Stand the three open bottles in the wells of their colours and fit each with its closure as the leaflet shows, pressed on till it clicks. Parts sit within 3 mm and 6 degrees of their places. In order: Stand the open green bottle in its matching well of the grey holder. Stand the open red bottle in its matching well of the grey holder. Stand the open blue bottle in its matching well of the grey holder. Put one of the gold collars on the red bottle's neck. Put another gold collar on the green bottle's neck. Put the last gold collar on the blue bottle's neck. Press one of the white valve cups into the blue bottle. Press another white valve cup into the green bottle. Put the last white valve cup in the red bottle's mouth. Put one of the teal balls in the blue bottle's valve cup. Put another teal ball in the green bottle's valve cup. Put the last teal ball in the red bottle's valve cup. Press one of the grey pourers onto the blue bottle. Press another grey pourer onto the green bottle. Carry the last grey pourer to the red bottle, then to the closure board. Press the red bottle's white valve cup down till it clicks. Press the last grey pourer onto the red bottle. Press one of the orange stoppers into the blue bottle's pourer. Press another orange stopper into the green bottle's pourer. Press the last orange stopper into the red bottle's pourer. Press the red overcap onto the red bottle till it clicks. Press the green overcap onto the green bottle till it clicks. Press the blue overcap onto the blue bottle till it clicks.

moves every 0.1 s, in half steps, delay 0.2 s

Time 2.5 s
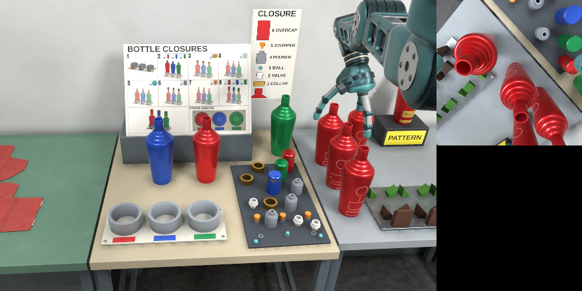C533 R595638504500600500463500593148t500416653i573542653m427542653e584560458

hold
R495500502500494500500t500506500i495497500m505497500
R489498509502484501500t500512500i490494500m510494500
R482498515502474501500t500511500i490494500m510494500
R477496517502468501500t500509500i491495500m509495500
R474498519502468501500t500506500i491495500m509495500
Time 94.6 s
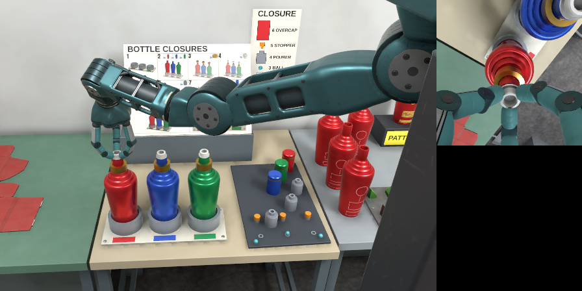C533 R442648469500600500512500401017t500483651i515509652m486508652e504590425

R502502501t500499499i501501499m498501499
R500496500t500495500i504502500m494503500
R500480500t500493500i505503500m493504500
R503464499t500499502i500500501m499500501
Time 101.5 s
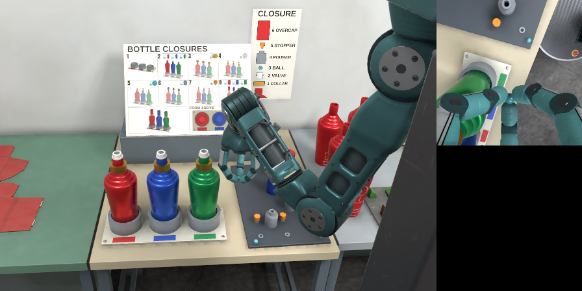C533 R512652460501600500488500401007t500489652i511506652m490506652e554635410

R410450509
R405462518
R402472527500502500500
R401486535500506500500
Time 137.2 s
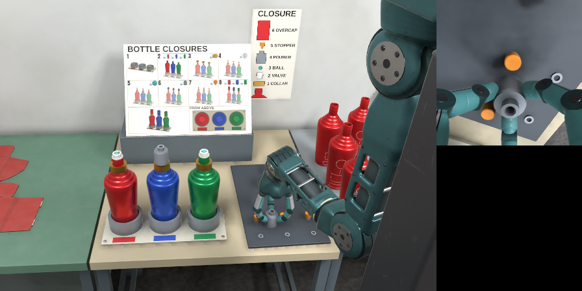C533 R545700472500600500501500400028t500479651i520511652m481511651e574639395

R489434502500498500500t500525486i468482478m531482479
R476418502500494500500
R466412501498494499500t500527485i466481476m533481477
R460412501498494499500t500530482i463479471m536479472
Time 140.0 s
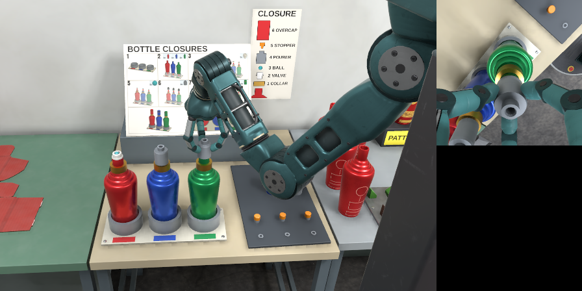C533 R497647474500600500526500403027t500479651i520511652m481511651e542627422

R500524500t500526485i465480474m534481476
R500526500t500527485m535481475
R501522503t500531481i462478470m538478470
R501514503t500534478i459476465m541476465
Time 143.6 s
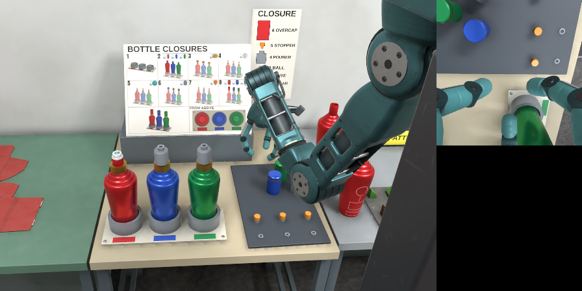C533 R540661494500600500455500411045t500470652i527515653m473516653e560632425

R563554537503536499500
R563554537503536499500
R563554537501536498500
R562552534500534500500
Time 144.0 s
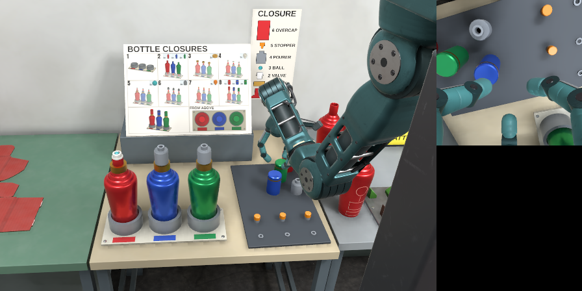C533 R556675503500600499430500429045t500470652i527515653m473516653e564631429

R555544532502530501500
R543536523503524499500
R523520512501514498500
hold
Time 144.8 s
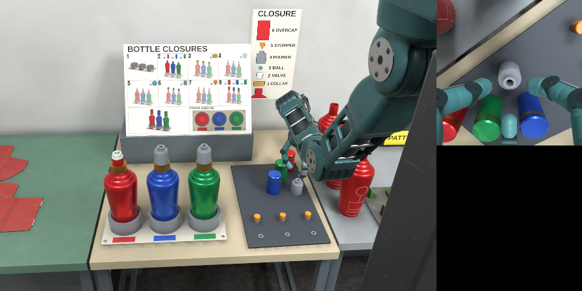C533 R569686510500600499414500449045t500470652i527515653m473516653e567627436

R500512500
R500534500502500501500
R502550501
R502552501
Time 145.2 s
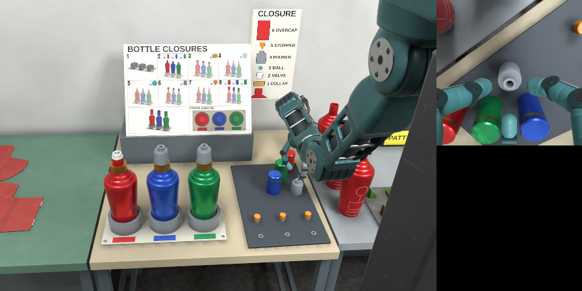C533 R569689510500600500414500448045t500470652i527515653m473516653e567627436

R500542500t500505500i495497500m505497500
R501534498
R500522500t500505500i495497500m505497500
R500508500t500505500i495497500m505497500
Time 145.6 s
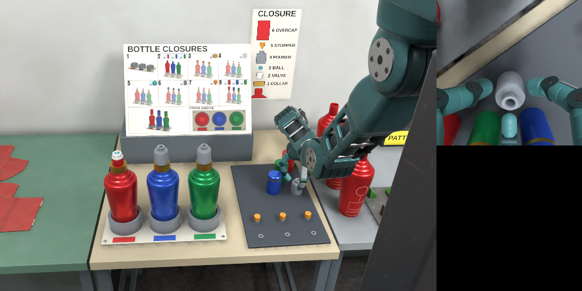C533 R569700510500600500414500449036t500474652i523513653m477513653e566626438

Rt500505500i495497500m505497500
Rt500501500i498499499m502499499
Rt500514493i481489489m519489489
Rt500528484i465480474m535480474
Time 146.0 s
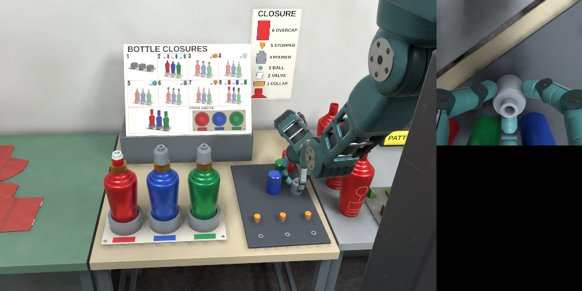C533 R569700510500600500414500449032t500476653i521512653m479512653e566626438

Rt500536475i457475461m543475461
R500488500t500535477i458476463m542476463
R500468500
R493446495500496500500
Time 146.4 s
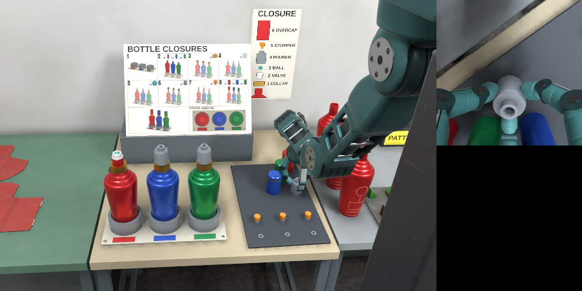C533 R569698510500600500414500449027t500479651i519511652m481511651e566626437

R484426486500490500500
R467420480500482500500
R448422478498478499500
R431432478498476499500
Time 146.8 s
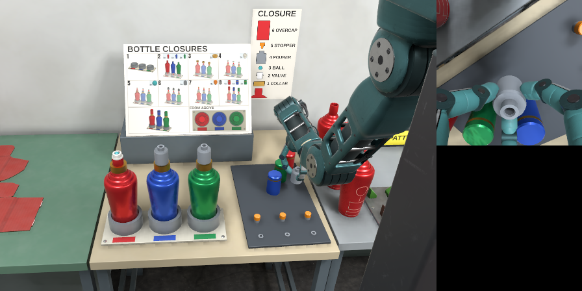C533 R565684507500600501418500442027t500479651i519511652m481511651e566629432

R417444482498476499500
R410454486497476501500
R407456487499478502500
R407456487500478500500
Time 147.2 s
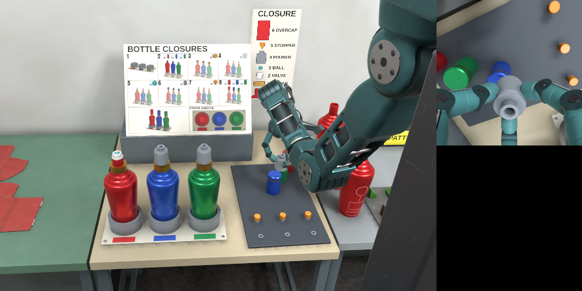C533 R548671503500600500430500428027t500479651i519511652m481511651e560629431

R407458487500478500500
R407460487499478502500
R408460485497476501500
R406460484498476499500
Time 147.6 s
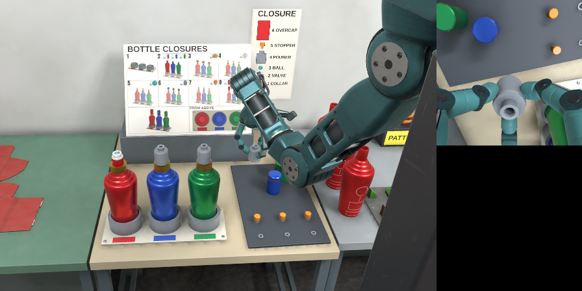C533 R525661500500600500445500417027t500479651i519511652m481511651e551626432

R406460484500478500500
R406460484499478502500
R407462482499476502500
R407462480499476502500
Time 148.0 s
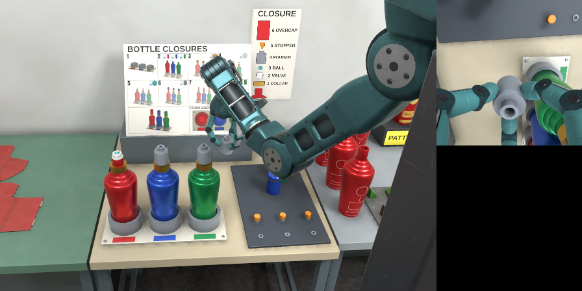C533 R505652496500600500460500408027t500479651i519511652m481511651e540620434

R408462479500478500500
R408464479500478500500
R407464476499478502500
R408466472499478502500
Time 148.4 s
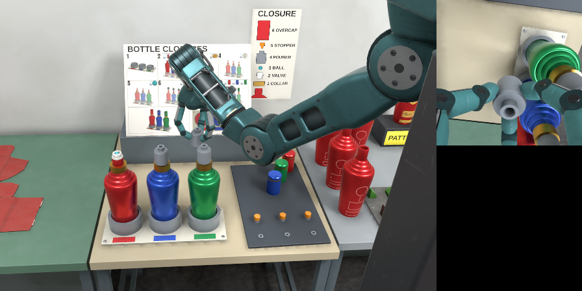C533 R487645492501600500475500403027t500479651i519511652m481511651e528612435

R407468468502478501500
R409474462502478501500
R411478457499478502500
R413484451499478502500
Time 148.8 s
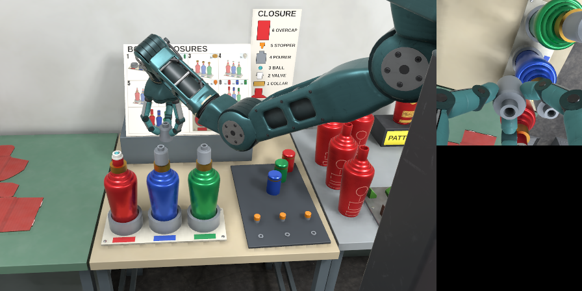C533 R464638484501600500494500400027t500479651i519511652m481511651e516602432

R413490446499478502500
R421498447499480502500
R437504455500484500500
R458506468502490501500
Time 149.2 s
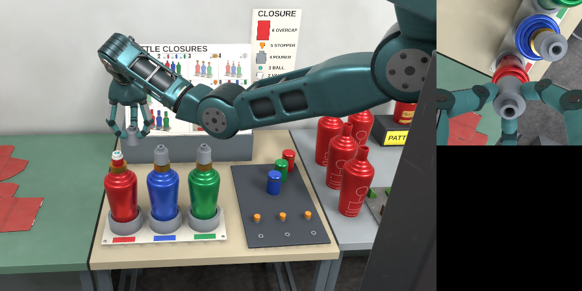C533 R446637472500600500510500400027t500479651i519511652m481511651e507593427

hold
R498500499499498502500
hold
R502500501
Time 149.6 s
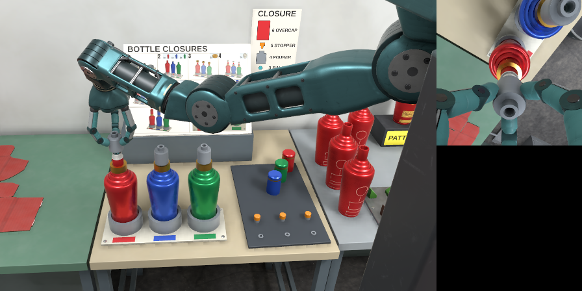C533 R442637469500600500513500401027t500479651i519511652m481511651e504590425

R500510500
R498524499
R500534500
R502538501499500502500
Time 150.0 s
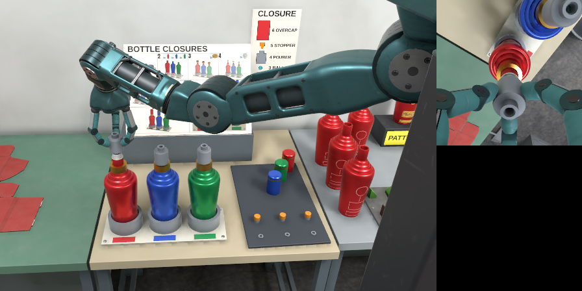C533 R442641469500600500513500401027t500479651i519511652m481511651e504590425

R500536500
R500532500
R500526500
R500524500
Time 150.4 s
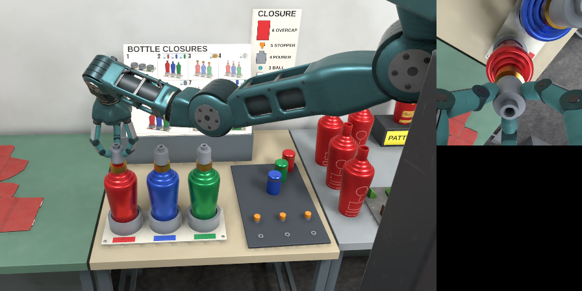C533 R442648469499600500513500401027t500479651i519511651m481511651e505592425

R503526499i458477463m542477464
R502526501
R500522500i458477464m542477464
R500514500
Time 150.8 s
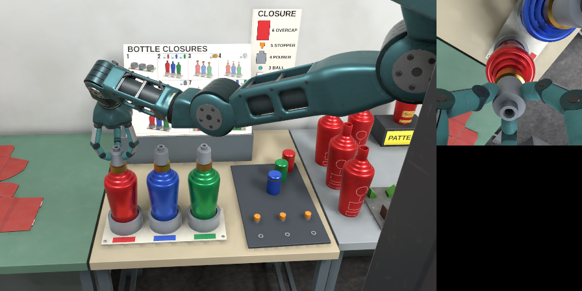C533 R442648469498600501513501401027t500479651i519511651m481511651e505591425

R500506500
R502498501
R502494501
hold
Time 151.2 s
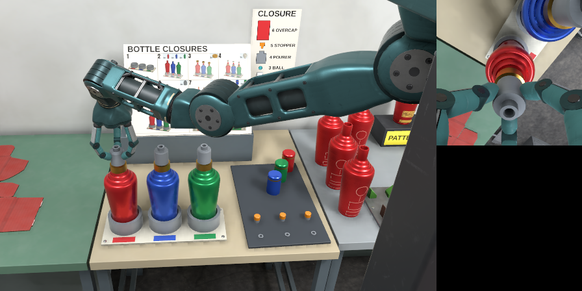C533 R442648469499600500513500401027t500479651i519511651m481511651e505592425

hold
hold
R500498500
hold
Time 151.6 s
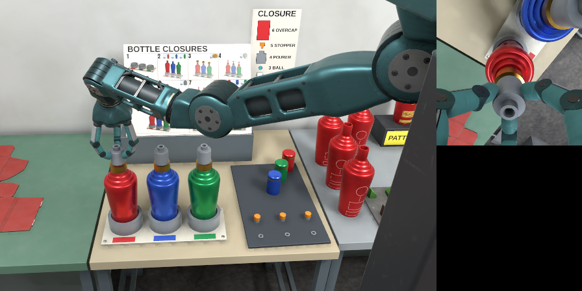C533 R442647469499600500513500401027t500479651i519511651m481511651e505592425

R500496500
R500482500
R500464500
R500454500
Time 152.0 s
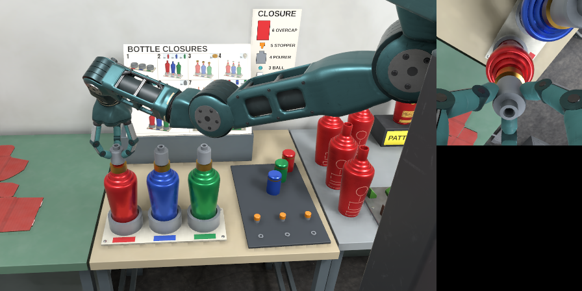C533 R442646469499600500513500401027t500479651i519511651m481511651e505592425

R502458501
R500476500
R500492500
hold
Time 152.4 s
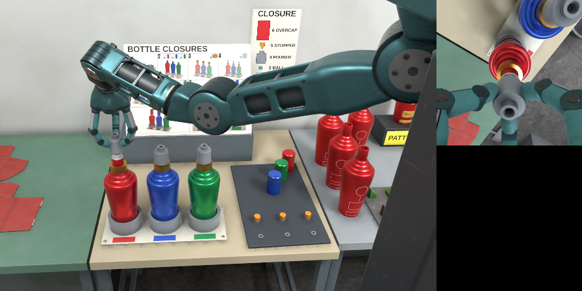C533 R442637470499600500513500401027t500479651i519511651m481511651e505590425

hold
R500516500501500498500
R499530497
R499538497501500498500
R500540500
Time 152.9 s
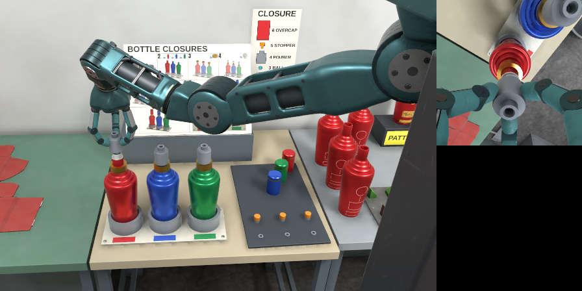C533 R442641469500600500513500401027t500479651i519511651m481511651e504590425

R500534500
R500528500
R500524500
R502526501
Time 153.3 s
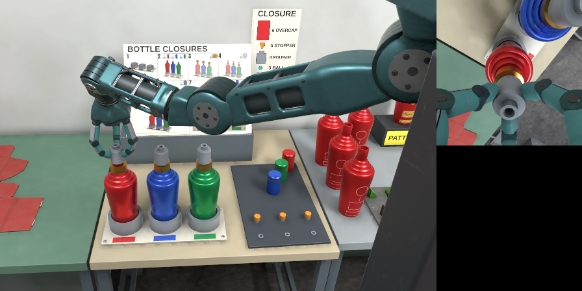C533 R442648469501600500513500401027t500479651i519511651m481511651e504590425

R502526501
hold
R500518500
R502510501
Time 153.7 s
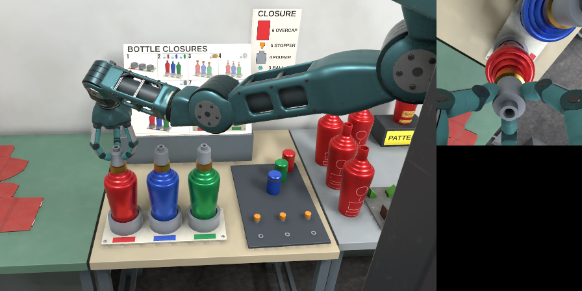C533 R442648469499600501513501401027t500479651i519511651m481511651e504590425

R502502501
R502496501
R500494500
hold
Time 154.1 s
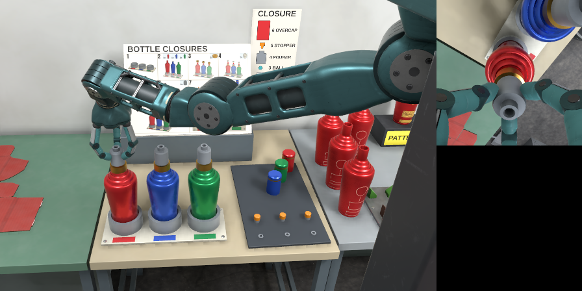C533 R442648469500600500513500401027t500479651i519511651m481511651e505591425

hold
hold
R500480500
R500462500
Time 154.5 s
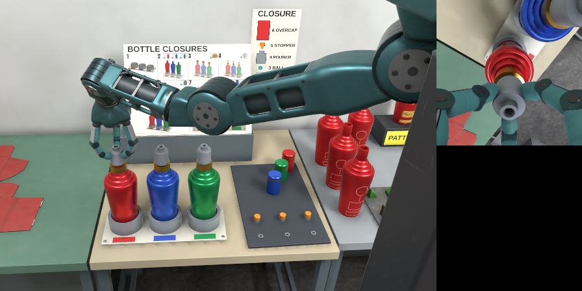C533 R442647469501600500513500401027t500479651i519511651m481511651e504590425

R500456500
R502460501
R502474501
hold
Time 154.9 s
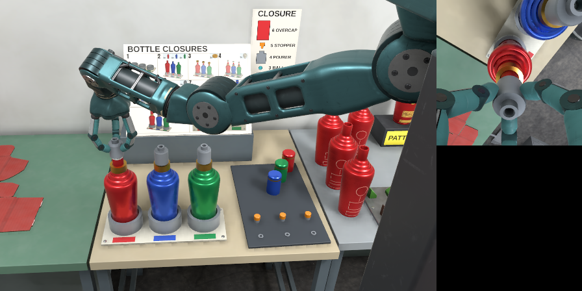C533 R442638469500600500513500401027t500479651i519511651m481511651e504589425

hold
hold
R500516500
R500530500497500501500
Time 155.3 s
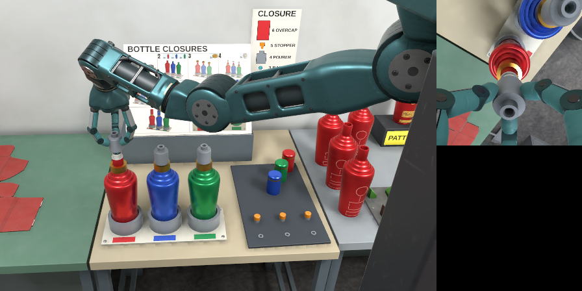C533 R442637469501600500513500401027t500479651i519511651m481511651e504589425

R501538498
R500538500
R500536500
R500528500502500501500
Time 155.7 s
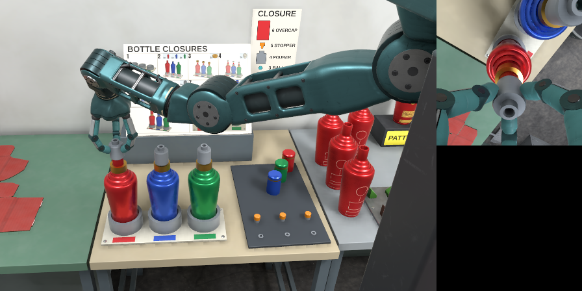C533 R442645469500600499513499401027t500479651i519511651m481511651e504590425

R500524500
R503526499
R503526499
hold
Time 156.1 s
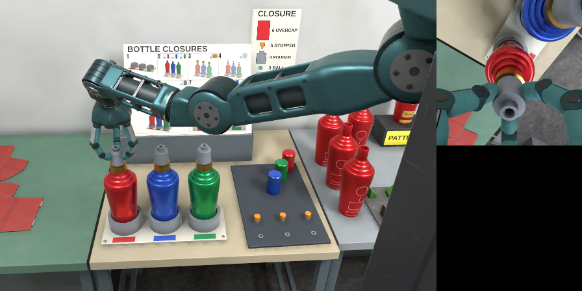C533 R442648469499600500513501401027t500479651i519511651m481511651e504590425

R500518500
R500510500
R500502500
R500496500
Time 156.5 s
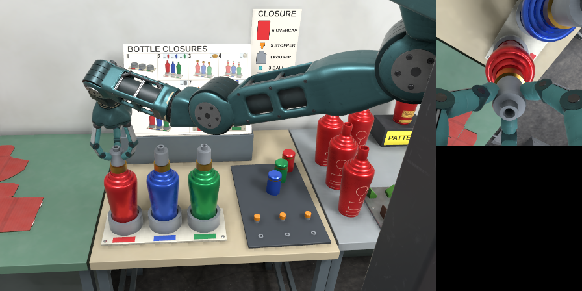C533 R442648469500600500513500401027t500479651i519511651m481511651e505591425

R500494500
hold
hold
hold
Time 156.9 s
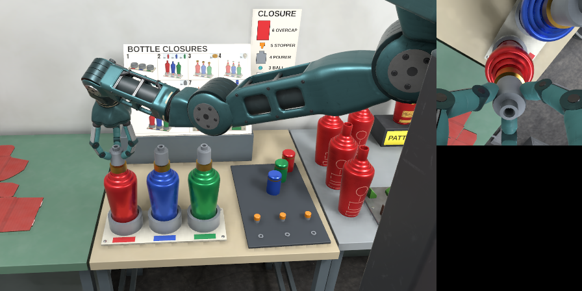C533 R442647469500600500513500401027t500479651i519511651m481511651e505591425

hold
R500482500
R500462500
R500454500
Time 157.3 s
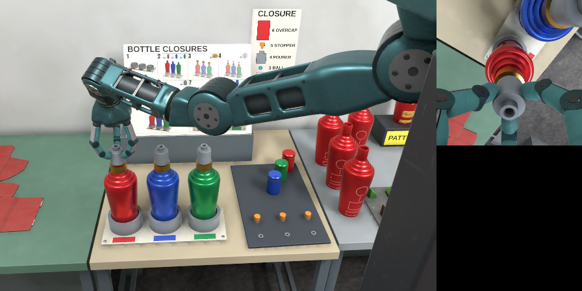C533 R442646469500600500513500401027t500479651i519511651m481511651e505591425

R503458499
R503474499
hold
hold
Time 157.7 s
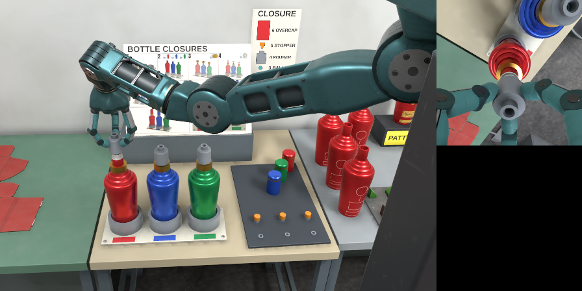C533 R442637469500600500513500401027t500479651i519511651m481511651e504590425

hold
R499516502
R499532502
R500540500
R500538500
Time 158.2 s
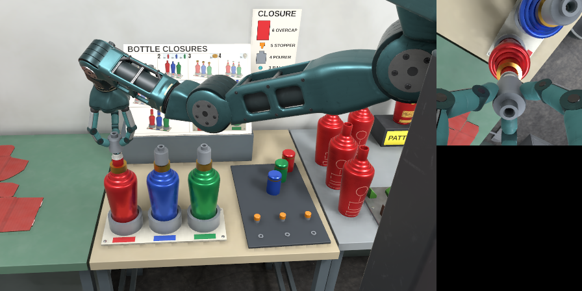C533 R442641469500600500513499401027t500479651i519511651m481511651e504590425

R500534500
R500528500
R500526500
R503526499
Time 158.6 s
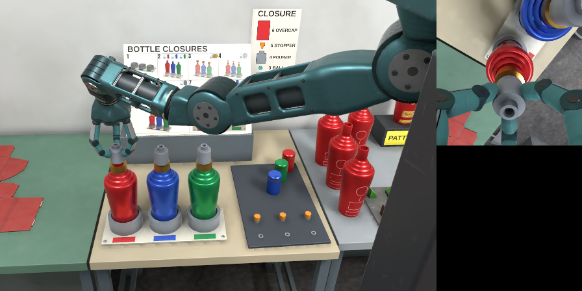C533 R442648469500600500513500401027t500479651i519511651m481511651e504590425

R502528501
R500526500
R500518500
R500510500
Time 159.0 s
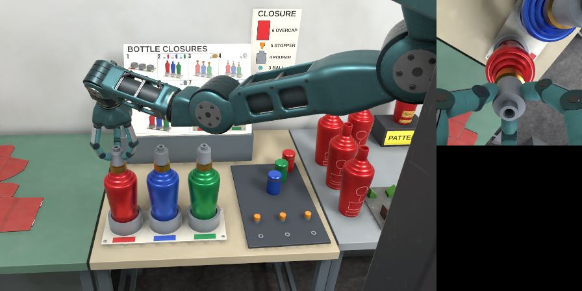C533 R442648469499600501513501401027t500479651i519511651m481511651e504590425

R500502500
R500496500
R500496500
hold
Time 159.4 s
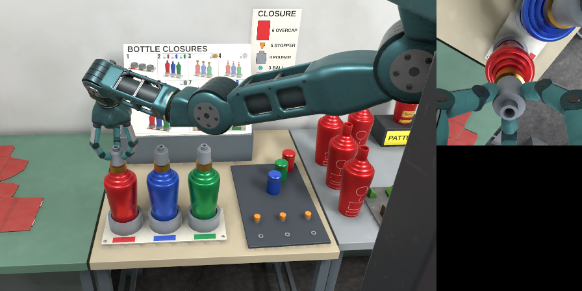C533 R442648469500600500513500401027t500479651i519511651m481511651e505591425

hold
hold
R500496500
R500494500
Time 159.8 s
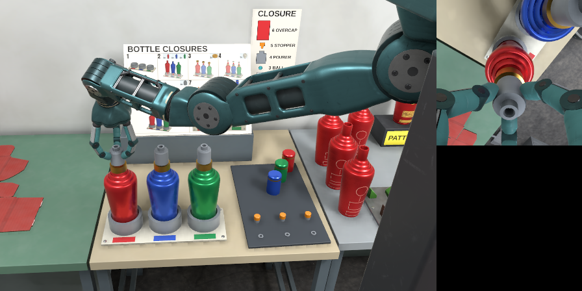C533 R442647469500600500513500401027t500479651i519511651m481511651e505591425

R500496500
hold
hold
R500482500
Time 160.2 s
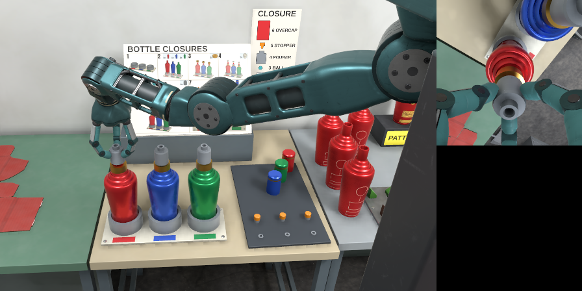C533 R442647469500600500513500401027t500479651i519511651m481511651e505591425

R500464500
R500456500
R502462501
R502478501
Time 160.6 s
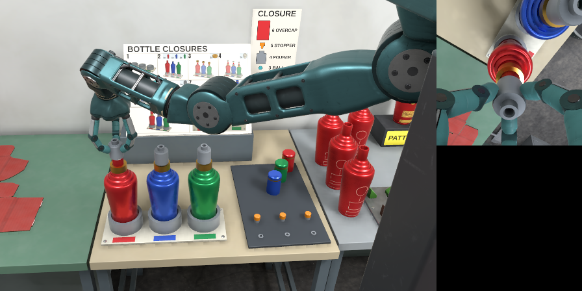C533 R442640469500600500513500401027t500479651i519511651m481511651e504590425

hold
R500500500
R500500500
R502498501
R509488505
